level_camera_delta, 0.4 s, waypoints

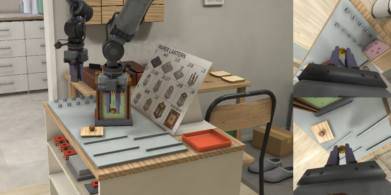R -108 478 1348, -1 100 0, 100 1 -4, 22. L -284 461 1672, -1 100 0, 58 0 82, 22. Base. Camera 1362, 0 31 95, 100 -2 0

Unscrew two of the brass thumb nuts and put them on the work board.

R520565461500593499478 L422579528500546500478 B500500500
